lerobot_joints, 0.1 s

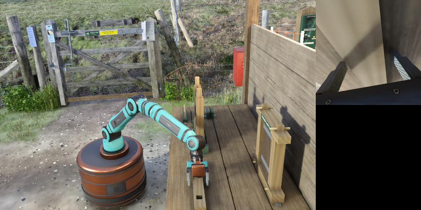R joints 20 45 59 -20 59 52, 1042 -424 24, 18 -38 -91, 90 44 0, 89. Base. Camera 1536 -1554 1011, -49 78 -38, 86 50 -8
{"j1.pos": 19.9, "j2.pos": 45.2, "j3.pos": 59.2, "j4.pos": -20.0, "j5.pos": 58.6, "j6.pos": 52.2, "grip.pos": 81, "forward.pos": 0.0, "left.pos": 0.0, "turn_left.pos": 0.0}

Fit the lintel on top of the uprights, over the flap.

{"j1.pos": 19.9, "j2.pos": 45.3, "j3.pos": 59.3, "j4.pos": -20.1, "j5.pos": 58.4, "j6.pos": 52.3, "grip.pos": 81, "forward.pos": 0.0, "left.pos": 0.0, "turn_left.pos": 0.0}
